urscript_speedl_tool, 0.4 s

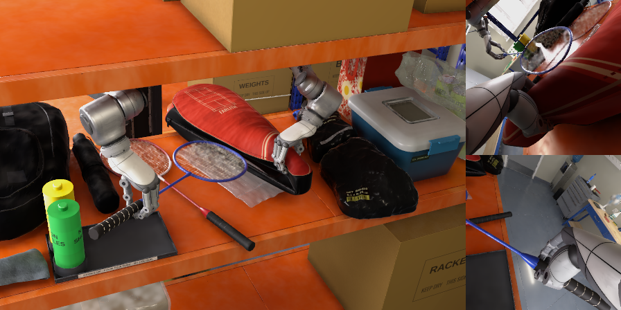R -175 855 1063, -15 99 1, 90 14 -41, 19, tips 15 31 134, 23 67 135, 6 66 135, -11 65 131. L 208 977 1428, -1 98 -20, 87 11 47, 24, tips 14 -22 135, 24 -64 135, 7 -59 139, -11 -66 131. Base. Camera 1064, 3 55 83, 100 -5 0

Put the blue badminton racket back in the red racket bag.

speedl(in_tool([0.023, 0.023, -0.005, -0.03, -0.04, -0.02]), a=5) # right
rq_move(245) # right
set_thumb([0.000, 0.000, 0.000]) # right
set_index([0.000, 0.000, 0.000]) # right
set_middle([0.000, 0.000, 0.000]) # right
set_ring([0.000, 0.000, 0.000]) # right
speedl(in_tool([0.000, 0.000, 0.000, 0.00, 0.00, 0.00]), a=5) # left
rq_move(216) # left
set_thumb([0.000, -0.004, -0.001]) # left
set_index([0.001, 0.002, 0.000]) # left
set_middle([0.001, -0.004, 0.001]) # left
set_ring([-0.002, -0.002, 0.001]) # left
set_base([0.000, 0.000, 0.000])
